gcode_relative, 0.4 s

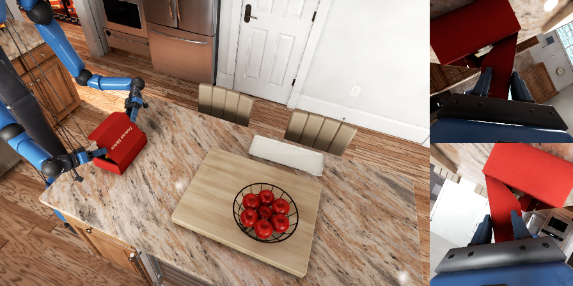R 543 -127 149, 28 88 -38, -81 0 -59, 42. L 544 107 149, 26 -89 -38, 81 -1 59, 43. Base. Camera 1301 -685 1123, -22 63 -75, 93 37 4

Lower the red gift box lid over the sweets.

T1 G91 G1 X-12.7 Y-0.2 Z-24.4 A-0.1 B-16.2 C-0.2 S41.8
T2 G91 G1 X-12.2 Y0.6 Z-23.7 A-0.1 B-16.3 C0.3 S42.2
